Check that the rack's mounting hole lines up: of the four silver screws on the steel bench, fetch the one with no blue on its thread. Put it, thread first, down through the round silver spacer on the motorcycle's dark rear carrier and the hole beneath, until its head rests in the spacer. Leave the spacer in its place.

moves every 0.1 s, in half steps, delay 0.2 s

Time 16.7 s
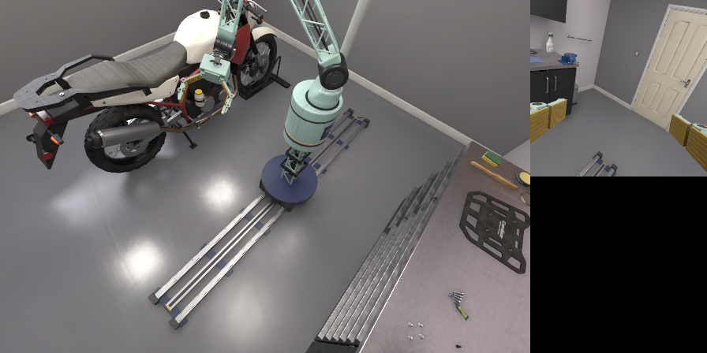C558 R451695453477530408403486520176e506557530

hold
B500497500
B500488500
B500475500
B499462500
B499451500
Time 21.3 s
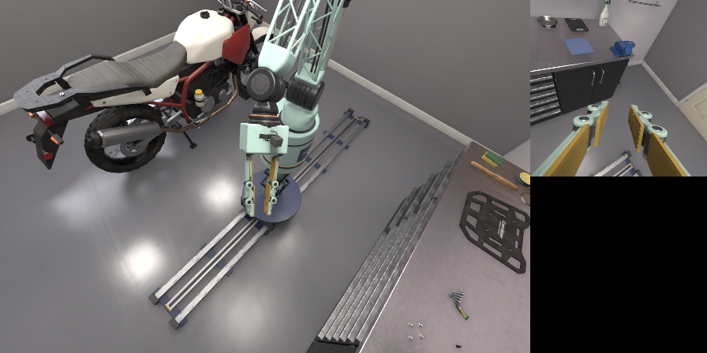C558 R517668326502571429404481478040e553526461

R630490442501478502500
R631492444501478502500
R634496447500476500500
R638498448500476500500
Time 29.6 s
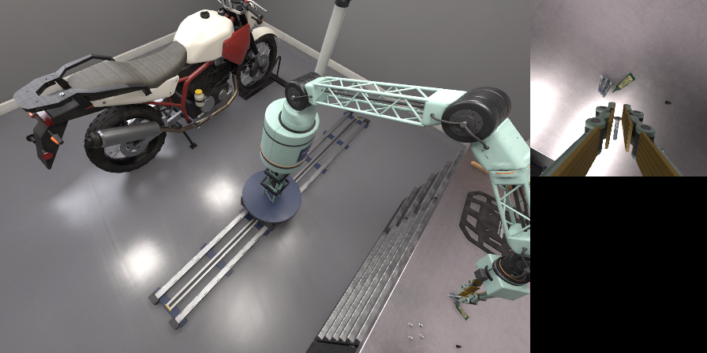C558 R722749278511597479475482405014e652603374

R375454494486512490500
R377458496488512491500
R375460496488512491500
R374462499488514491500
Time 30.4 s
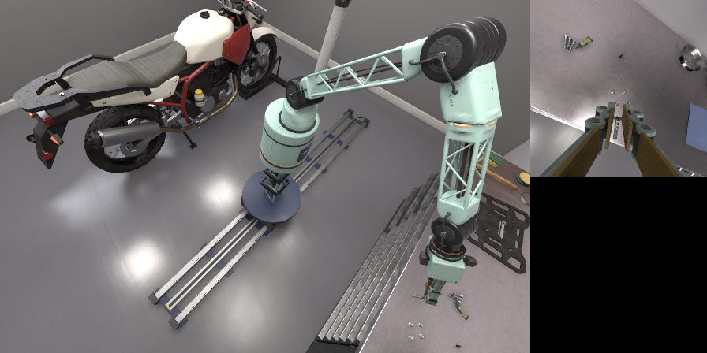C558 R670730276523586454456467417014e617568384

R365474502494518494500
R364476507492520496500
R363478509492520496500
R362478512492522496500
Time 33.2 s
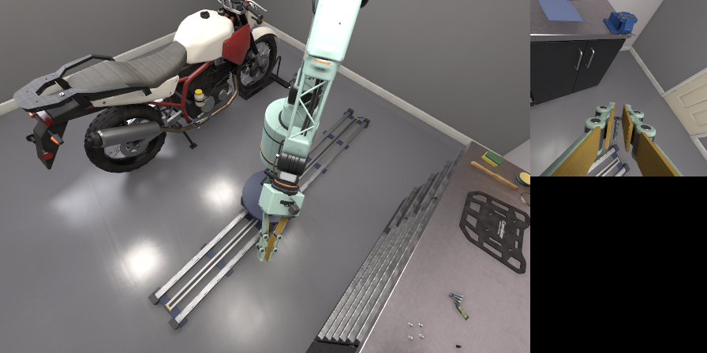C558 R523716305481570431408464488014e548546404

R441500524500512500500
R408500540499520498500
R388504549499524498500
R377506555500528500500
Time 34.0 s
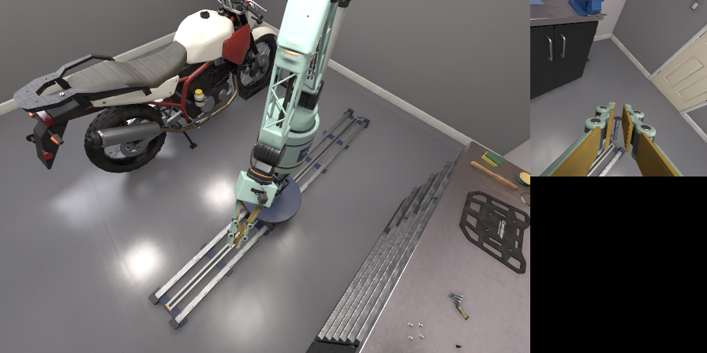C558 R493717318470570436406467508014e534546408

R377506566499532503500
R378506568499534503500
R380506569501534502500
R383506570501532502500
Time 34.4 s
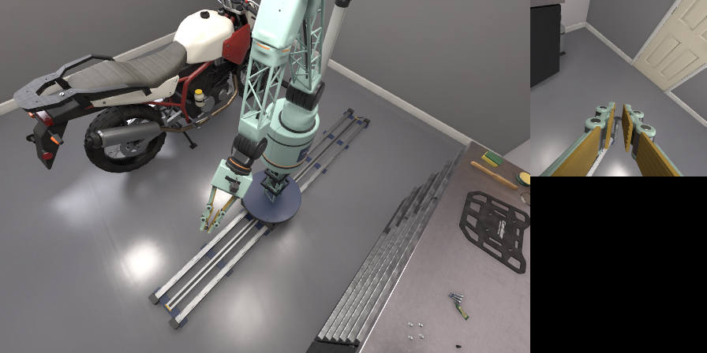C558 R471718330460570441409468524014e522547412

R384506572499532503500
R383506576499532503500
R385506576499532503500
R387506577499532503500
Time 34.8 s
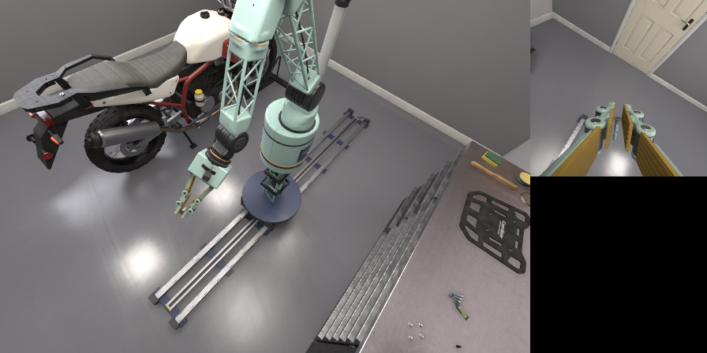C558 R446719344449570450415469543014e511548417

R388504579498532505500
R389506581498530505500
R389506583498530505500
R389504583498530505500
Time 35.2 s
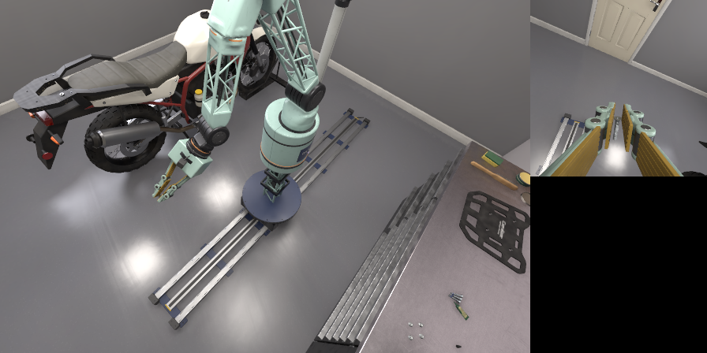C558 R420721363439569461427471562014e500551422

R392504584498530505500
R391504586496530506500
R392506588496530506500
R393502588496528508500
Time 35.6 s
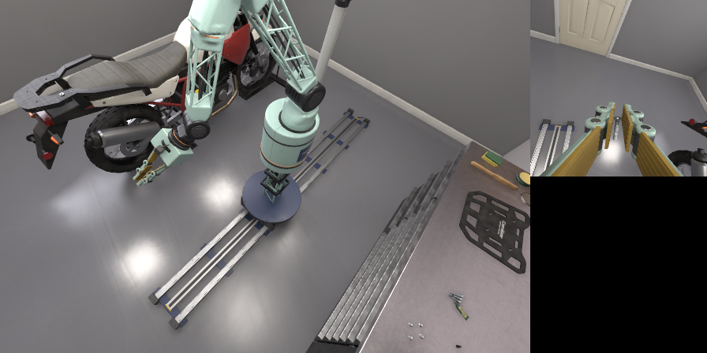C558 R397722380431567472441472576014e488554428

R395504587496528508500
R396504589497528510500
R397502591497528510500
R399502590495526510500
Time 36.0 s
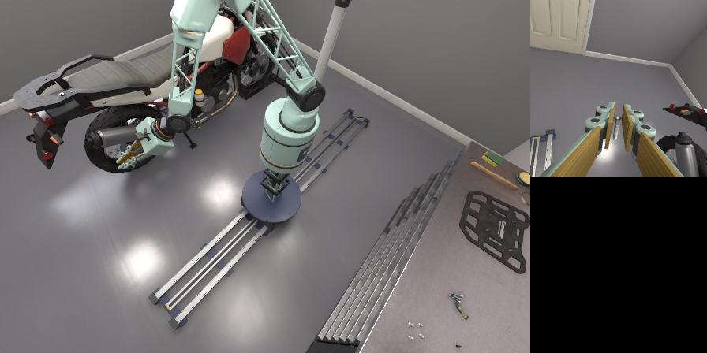C558 R375723398425564483457474587014e477559435

R399504592495526510500
R400504594496526512500
R400502594496526512500
R400504594496524512500
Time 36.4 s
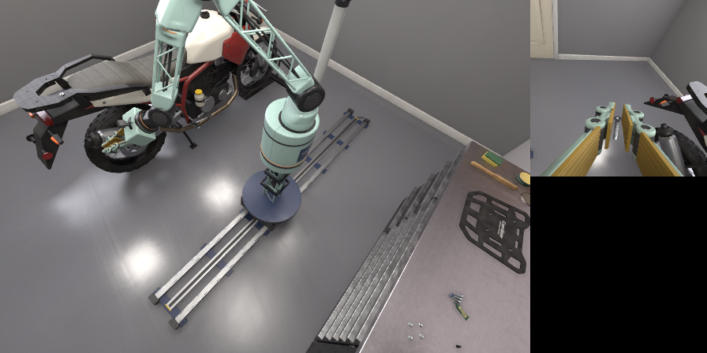C558 R353724418420560494474476594014e466565442

R400504594496524512500
R402504595497522514500
R402502595497522516500
R402504595497522516500
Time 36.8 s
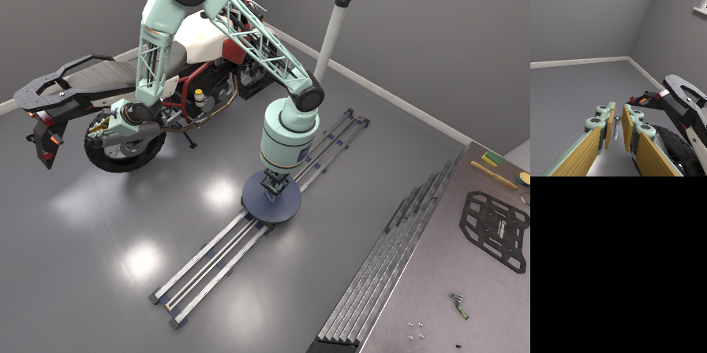C558 R335725435417556504490478597014e454573449

R404504594497522516500
R405504596497522516500
R405504596498520518500
R403506597498518518500
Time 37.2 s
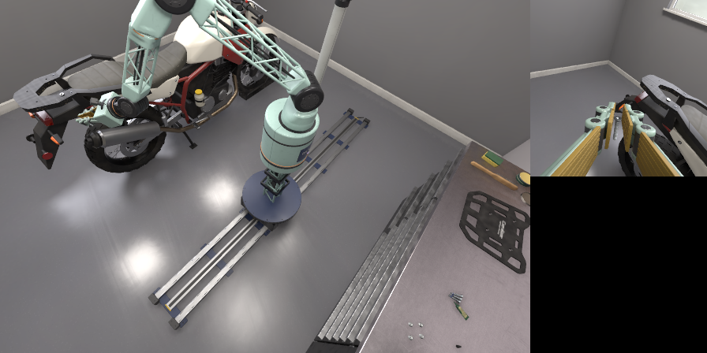C558 R313725457414548517509481598014e443583456

R406506598499518520500
R406506598497518520500
R406508598497518522500
R406510598499518522500
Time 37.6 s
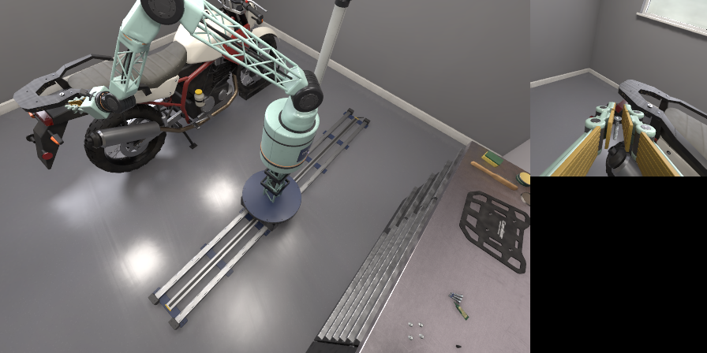C558 R293727478413540528524485596014e432595464

R408510599500516523500
R410510598501516525500
R411510600501514525500
R413512600501514525500
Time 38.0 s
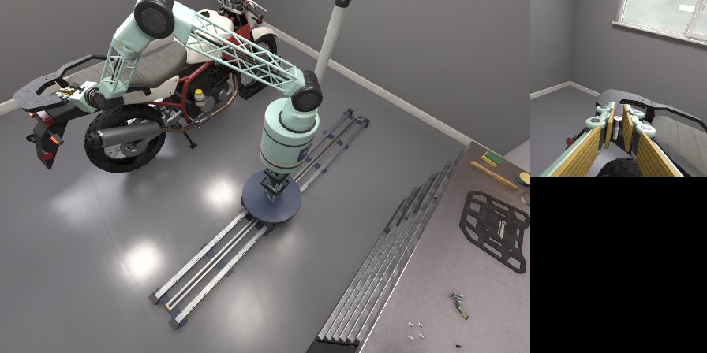C558 R273728499412529539538491592014e421612472

R419512600501514527500
R426514584502510523500
R431516568502504516500
R445516543502500510500
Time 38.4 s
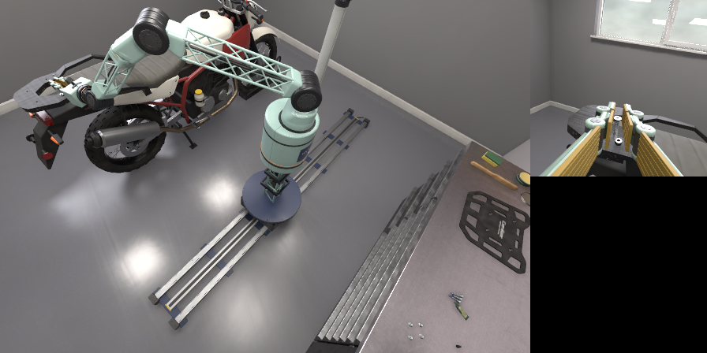C558 R255731520414516549549498587014e412634481

R458514526
R471510515
R481508507
R488506502
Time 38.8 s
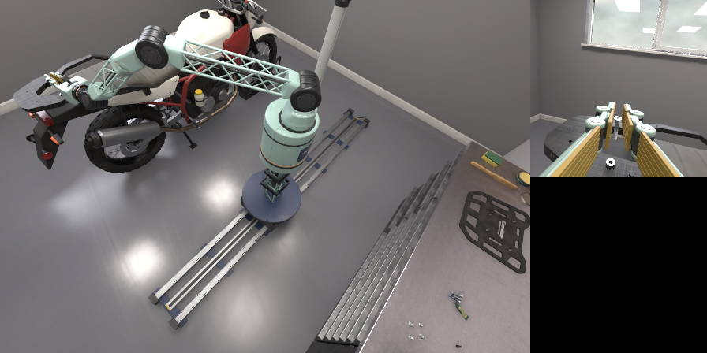C558 R243734531415509552552501585014e407652486

R491502499
hold
hold
hold
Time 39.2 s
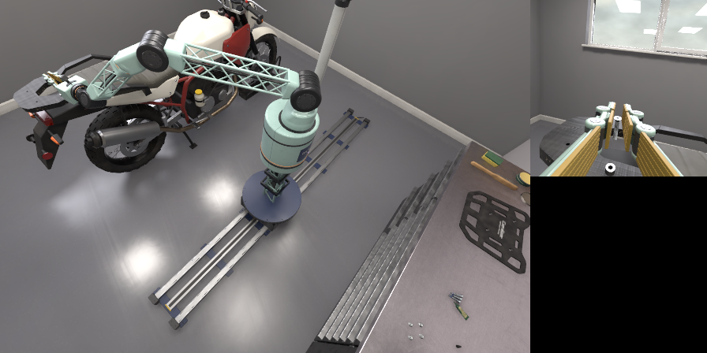C558 R240735533414509551551501586014e406656488

R500500500
R500502500
R503512497
R507524495
R509536495
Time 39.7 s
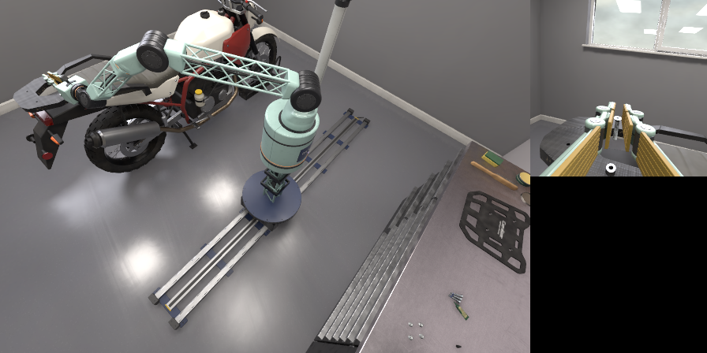C558 R240735533414509551551501586014e406656488

R507540495
R505538496
R503532497
R502524499
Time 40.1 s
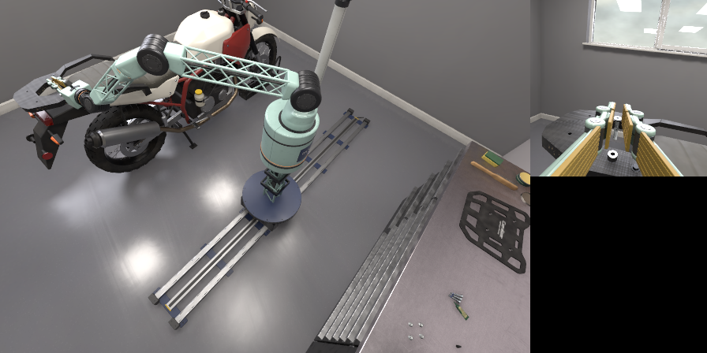C558 R241742532414509551551501586014e405659487

R500516500
R500510500
R500508500
hold
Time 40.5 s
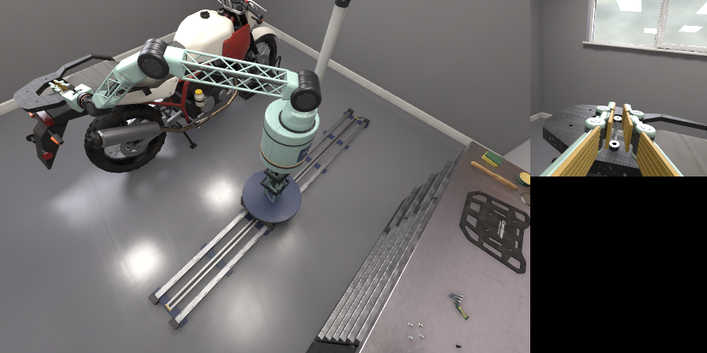C558 R242747531414509551551501586014e405664487

R500504500
hold
hold
hold
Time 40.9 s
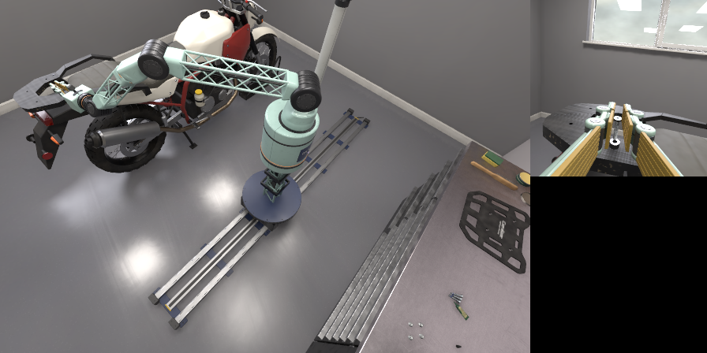C558 R242748531414509551551501586014e405665487

hold
R501502502
hold
R503504501
hold
R500504500
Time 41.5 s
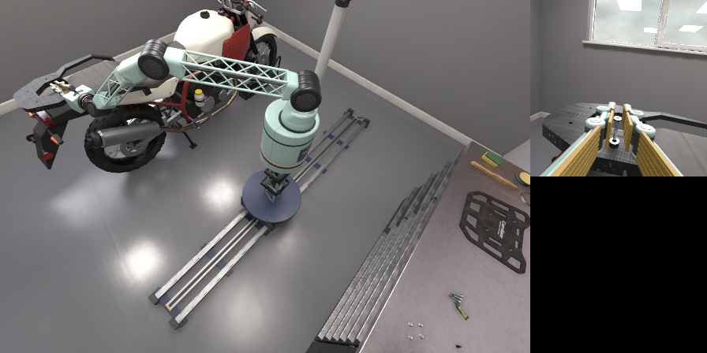C558 R242748532414509551551501586014e405665487

R498506501
R500508500
R500506500
R500506500
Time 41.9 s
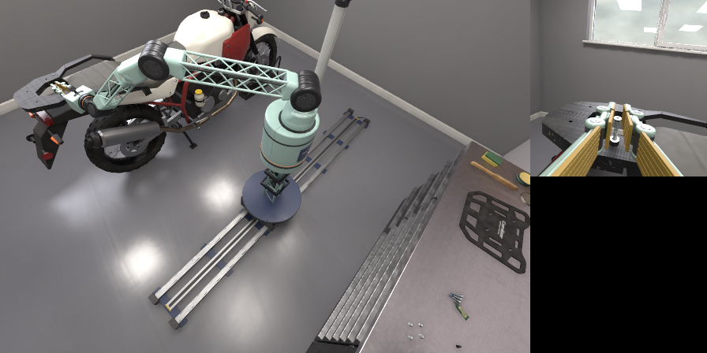C558 R242750532414509551551501586014e404666487

R500508500
R500508500
R499508498
R500508500
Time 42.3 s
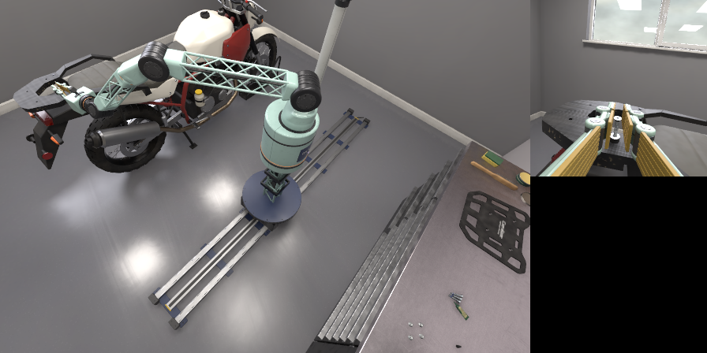C558 R242751532414509551551501586014e404667487

R500510500
R500512500
R500514500
R502512499
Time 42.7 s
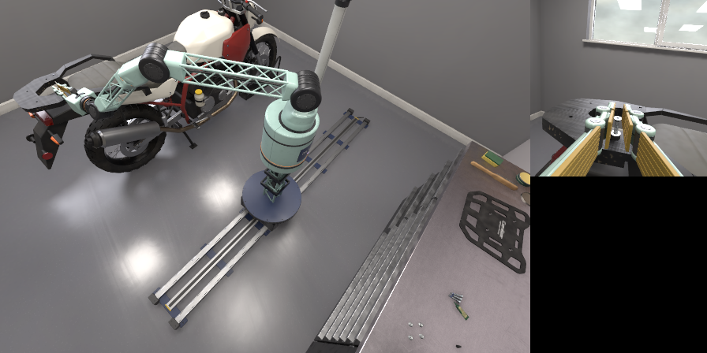C558 R242753532414509551551501586014e404668487

R500512500
R500512500
R500512500
R500510500
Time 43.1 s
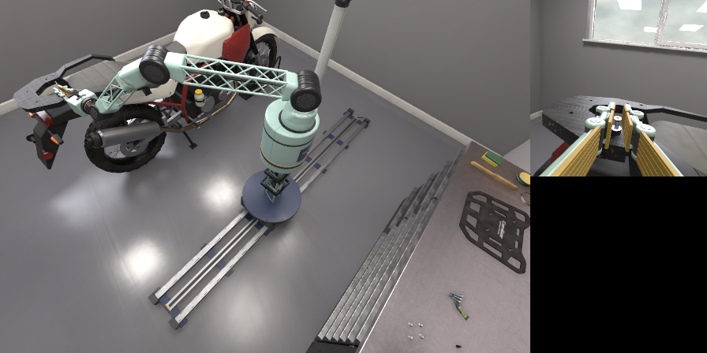C558 R242756532414509551551501586014e404671487

R500510500
R500510500
R500508500
R500506500
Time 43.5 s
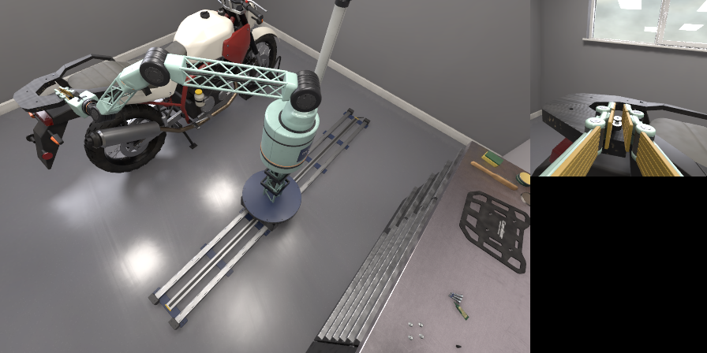C558 R242758532414509551551501586014e404673487

R500506500
hold
R500504500
hold
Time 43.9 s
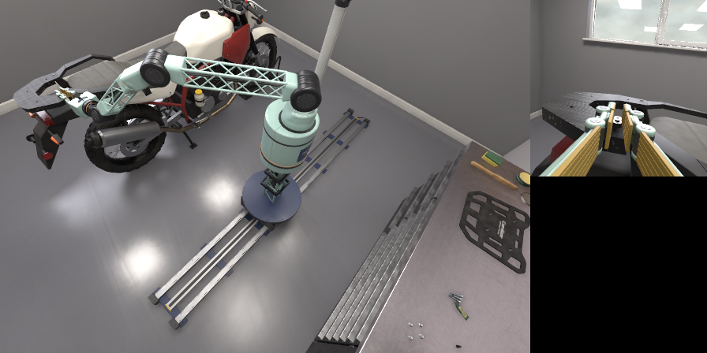C558 R242759532414509551551501586014e404674487

hold
R500502500499500498515
hold
hold
hold
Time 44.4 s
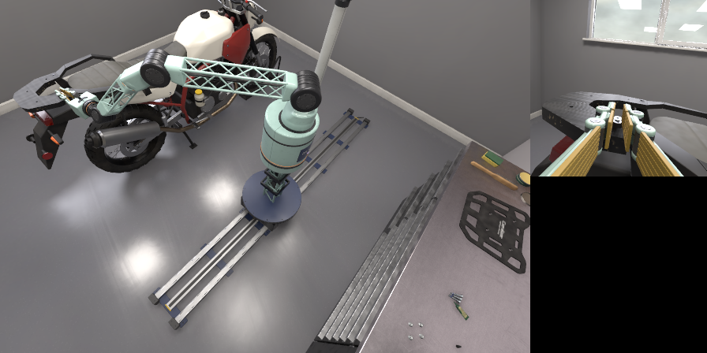C558 R242759532414508551551501586014e404674487

hold
hold
hold
hold
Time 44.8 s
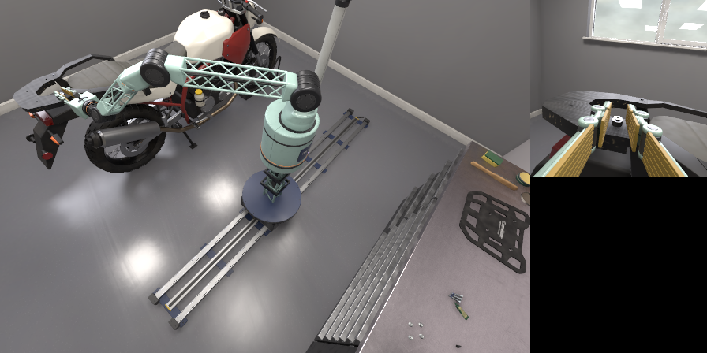C558 R242759532414509551551501586029e404674487

R506484498500500500530
R511468494
R519450489
R527448482
R539448477
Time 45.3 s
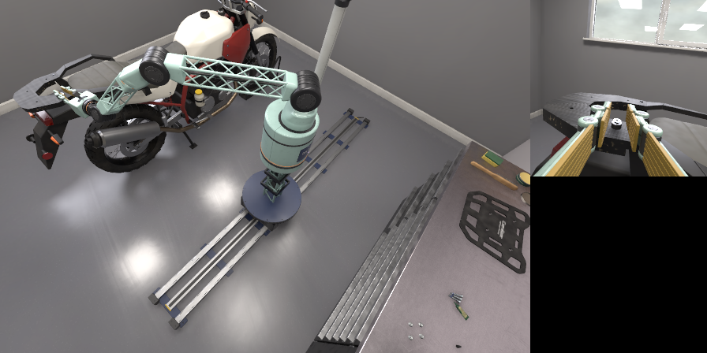C558 R243756531414509551551501586035e404670487

R544452475
R542462476
R537470478
R531478480
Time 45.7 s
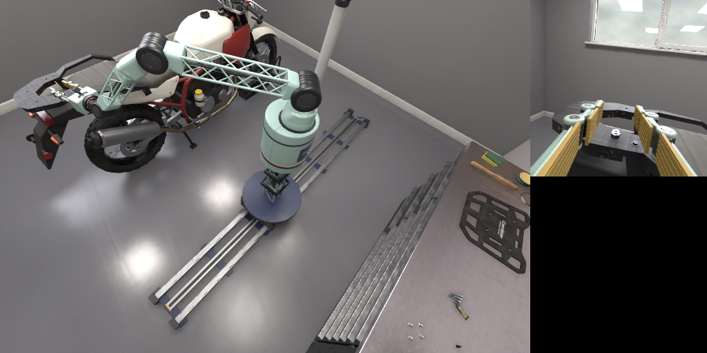C558 R251746526414509550550501587060e406654484

R524484485
R514492491
R506498498
hold
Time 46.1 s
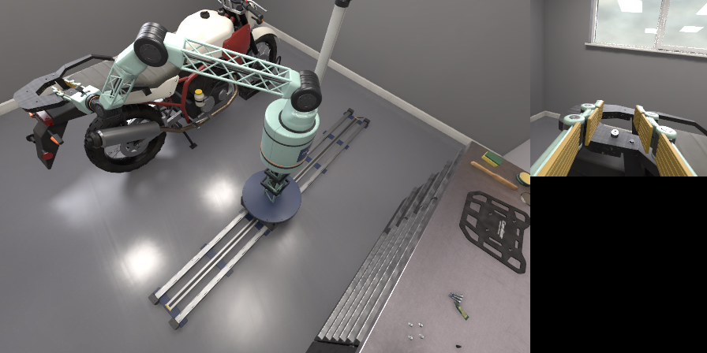C558 R258741522414509550550501586060e409645481

hold
hold
hold
hold
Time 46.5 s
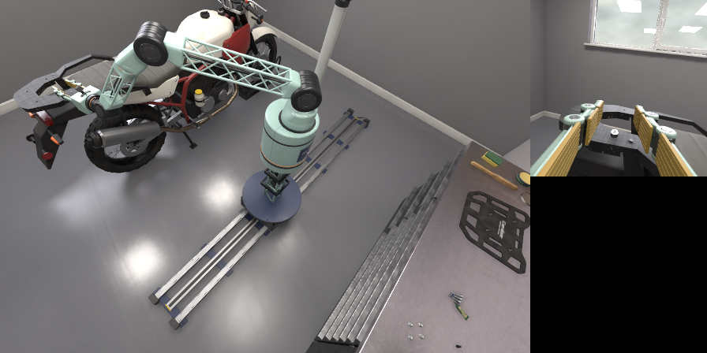C558 R258741522414509551551501586060e409644481

hold
hold
hold
hold
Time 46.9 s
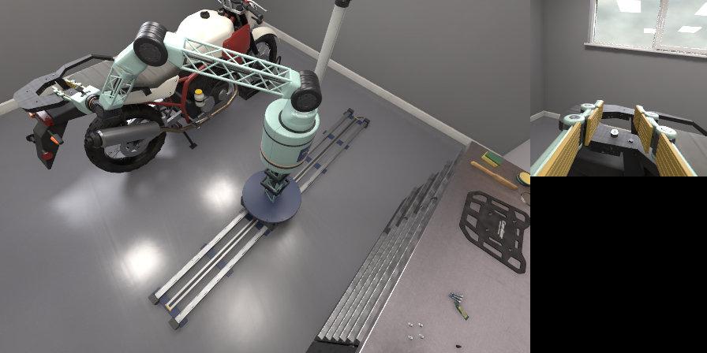C558 R258741522414509551551501586060e409644481

hold
hold
hold
hold
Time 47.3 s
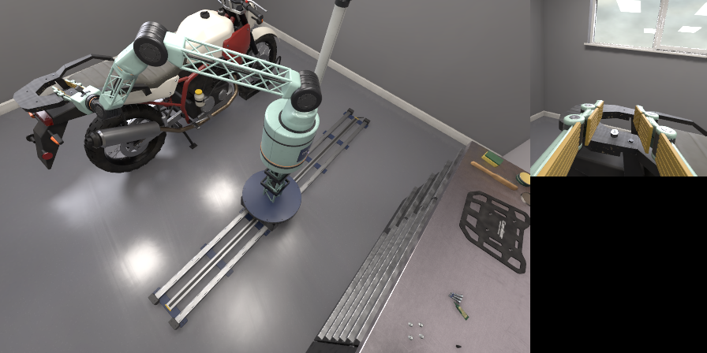C558 R258741522414509551551501586060e409644481

done
